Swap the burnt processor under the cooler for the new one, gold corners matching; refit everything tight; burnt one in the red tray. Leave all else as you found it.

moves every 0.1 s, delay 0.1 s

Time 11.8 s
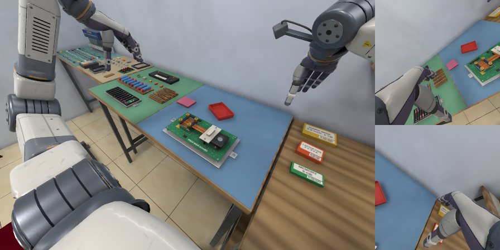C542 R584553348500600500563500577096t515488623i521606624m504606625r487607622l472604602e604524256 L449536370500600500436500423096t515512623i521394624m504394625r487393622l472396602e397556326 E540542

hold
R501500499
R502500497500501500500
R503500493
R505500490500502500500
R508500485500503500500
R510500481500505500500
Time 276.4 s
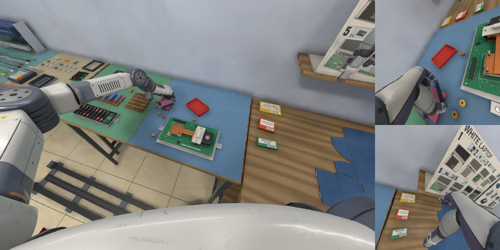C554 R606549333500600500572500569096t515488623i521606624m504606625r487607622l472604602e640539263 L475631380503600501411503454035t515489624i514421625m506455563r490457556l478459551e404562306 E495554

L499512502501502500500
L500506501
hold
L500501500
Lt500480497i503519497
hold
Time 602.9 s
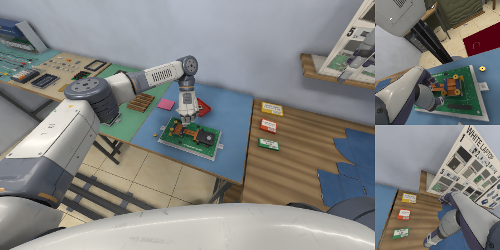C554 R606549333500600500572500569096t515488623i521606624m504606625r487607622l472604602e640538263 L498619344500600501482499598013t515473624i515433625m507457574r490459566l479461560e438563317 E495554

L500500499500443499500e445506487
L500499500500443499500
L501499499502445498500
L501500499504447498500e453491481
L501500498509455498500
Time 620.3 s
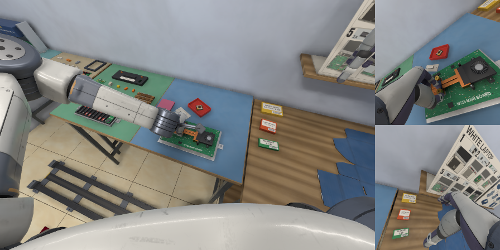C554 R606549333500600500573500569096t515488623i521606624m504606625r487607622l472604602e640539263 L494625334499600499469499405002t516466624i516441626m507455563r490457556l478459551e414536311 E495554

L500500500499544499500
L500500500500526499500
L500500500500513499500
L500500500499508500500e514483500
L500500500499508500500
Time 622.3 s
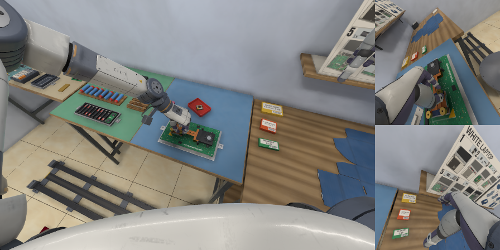C554 R606549333500600500572500569096t515488623i521606624m504606625r487607622l472604602e640538263 L495625334500600500404499527003t515467624i516442625m507455563r490457556l478459551e422522310 E495554

L499501500499565500500e521558516
L499501500500565501500
L499500500500565501500
L500500500499566501500
L500500500499566501500e544510504
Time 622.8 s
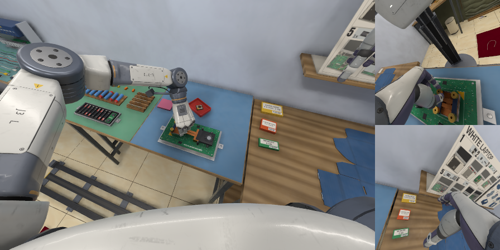C554 R606549333500600500572500569096t515488623i521606624m504606625r487607622l472604602e640538263 L494625334500600501481499598003t515466624i516441626m507455563r490457556l478459551e434544317 E495554

Re500500500 L500500500499566500500e528522502
Re500500500 L500500500499564500500t501490497i502510497e513533500
L500500500500545501500t500496499i500504499e507528500
L500500500501522501500t500501500i500499500
Lt500503500i500497500
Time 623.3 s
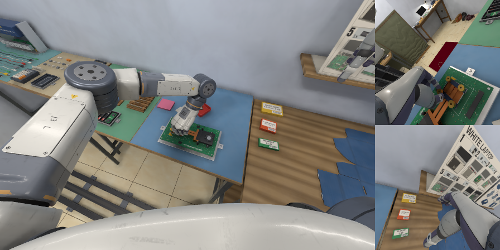C554 R606549333500600500572500569096t515488623i521606624m504606625r487607622l472604602e640538263 L494625334500600499575500567003t515467624i516441626m507455563r490457556l478459551e446554318 E495554

L500500500500500500500t500504500i500496500
hold
Li499497500m500501503r500502502l500501501
Lm500503504r500501504l500501503
Lm500501507r500502507l501502506
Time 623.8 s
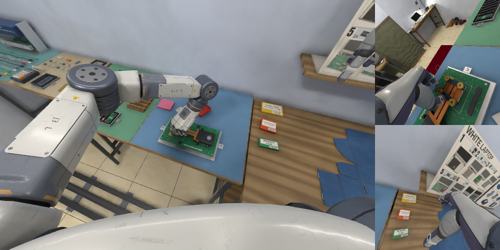C554 R606549333500600500572500569096t515488623i521606624m504606625r487607622l472604602e640538263 L494625334499600500577500563010t515471624i516436626m507456564r490457556l478459551e446555318 E495554

Lm500500504
Lm500500503r500500504l500500503
Lm500500502r500500502l500500503
Lm500500502r500500502l500500502
Lm500500502
Lm499500502r500501501l501500501e501494500
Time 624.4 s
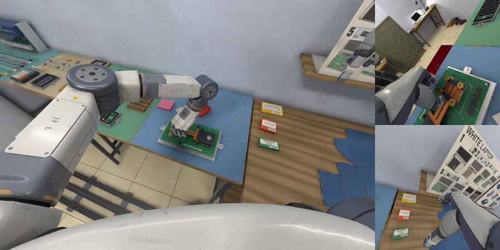C554 R606549333500600500572500569096t515488623i521606624m504606625r487607622l472604602e640538263 L494625334500600500577500563010t515471624i515435626m507457571r490459564l478461559e446555318 E495554

Lr500501501e507481501
Re500500500 L501500500m500499502l500500501e512469500
Le516464498
Le518464496
Le521465494
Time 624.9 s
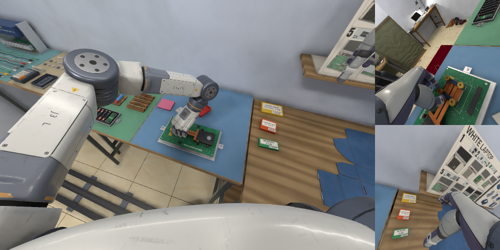C554 R606549333500600500573500569096t515488623i521606624m504606625r487607622l472604602e640539263 L495625334499600500577500563010t515471624i515435626m506457574r490460566l479461560e450545318 E495554

Le523467492
Le526471491
Le527473489
L500499500500491500500
L500500500500468500500e481513506
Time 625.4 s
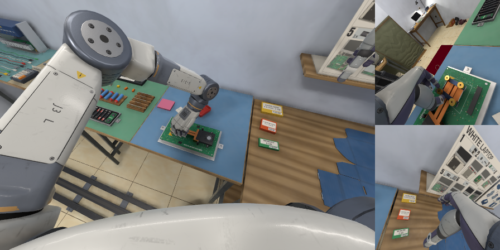C554 R606549333500600500572500569096t515488623i521606624m504606625r487607622l472604602e640538263 L495625334499600500577500563010t515471624i515435626m507457574r490460566l478461560e462530314 E495554

L499501500500447499500e449536515
L497502501500436499500e431545513
L497501501500435500500
L498500500500434500500
L501498499500435500500
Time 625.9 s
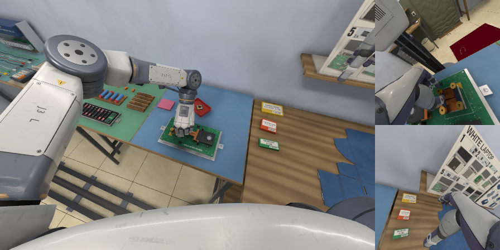C554 R606549333500600500572500569096t515488623i521606624m504606625r487607622l472604602e640538263 L495625334500600500507500600010t515471624i515435626m507457574r490460566l478461560e442542317 E495554

L501499499500434500500
L500500500501434499500e450480485
L499500500501435499500
L500499499501434499500
L502499498501434499500
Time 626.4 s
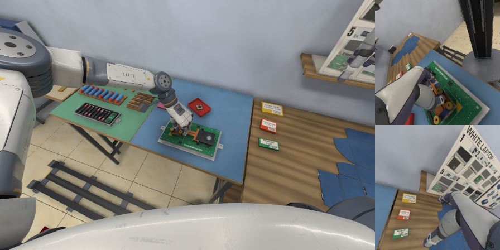C554 R606549333500600500572500569096t515488623i521606624m504606625r487607622l472604602e640538263 L495625334499600500413499550010t515471624i515435626m507457574r490460566l478461560e418535312 E495554

L502499499501442499500
L500499499501463500500
L499500500500482500500
L499500500500490500500
L499500500500492500500
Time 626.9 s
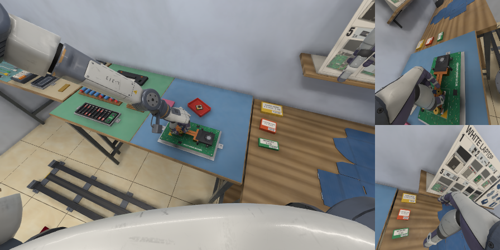C554 R605549333500600500573500569096t515488623i521606624m504606625r487607622l472604602e639538264 L494625334499600500404499473010t515471624i515435626m507457574r490460566l478461560e421516307 E495554

L501499500501493499500
L502499500501493500500
L500500500500492500500e505496500
L499501500500492501500
L498501500500491500500e499500500
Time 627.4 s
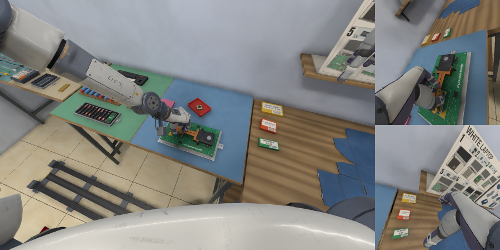C554 R606549333500600500572500569096t515488623i521606624m504606625r487607622l472604602e640538263 L495625334500600500408500462010t515471624i515435626m507457574r490460566l478461560e426512307 E495554

L499501500500491500500
L500500500500492500500
L501500499500492500500
L501500500500492500500
L501499500500492500500e501500500
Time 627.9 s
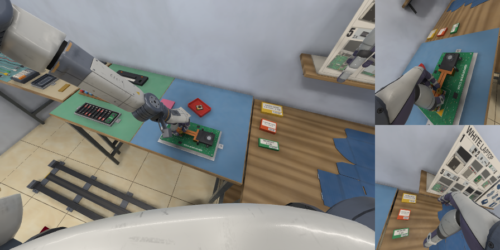C554 R606549333500600500573500569096t515488623i521606624m504606625r487607622l472604602e640539263 L494625334500600500414500449010t515471624i515435626m507457574r490460566l478461560e427512306 E495554

L500499500500492500500
L500500500500481500500e497505502
L501500501500462500500e494516506
L500501500500447500500
L499501499500441500500e504534515
